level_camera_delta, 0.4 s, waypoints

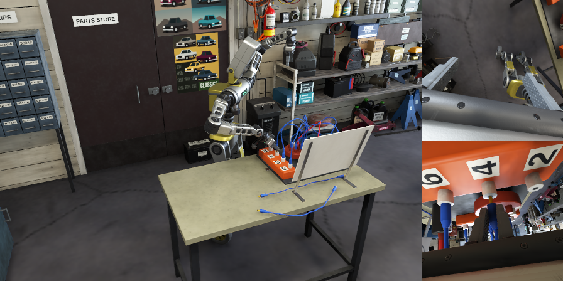R 373 1027 1903, 63 72 29, -42 0 91, 15. L 542 629 2451, 0 100 0, -42 0 -91, 110. Base. Camera 1151, -2 45 89, 100 4 0

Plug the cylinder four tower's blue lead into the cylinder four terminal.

R499527498499500502486 L500500500 B500500500
